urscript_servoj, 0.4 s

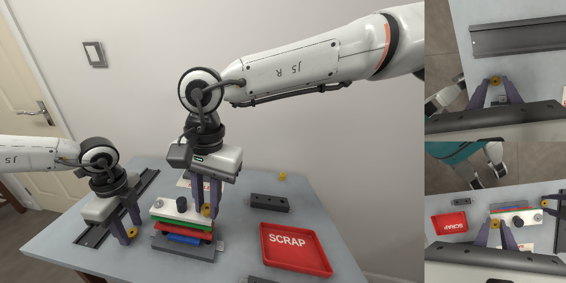R joints 136 19 -115 104 -49 76 109, 378 -57 148, 0 -1 -100, 62 78 -1, 27. L joints 121 30 -127 103 -66 66 128, 451 153 21, 0 0 -100, 93 -36 0, 44. Torso joints 235. Base. Camera 159 -20 434, 87 -19 -45, -22 -98 0
servoj([2.3684, 0.3384, -2.0031, 1.8229, -0.8572, 1.3315, 1.8963]) # right
rq_move(201) # right
servoj([2.1201, 0.5202, -2.2223, 1.7975, -1.1523, 1.1561, 2.2355]) # left
rq_move(168) # left
set_torso([0.235])
set_base([0.000, 0.000, 0.0000])

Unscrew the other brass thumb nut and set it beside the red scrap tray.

servoj([2.2388, 0.3884, -1.8519, 1.8264, -0.9729, 1.4296, 1.0909]) # right
rq_move(255) # right
servoj([2.2517, 0.5349, -2.1183, 1.7016, -1.0122, 1.3697, 2.1289]) # left
rq_move(132) # left
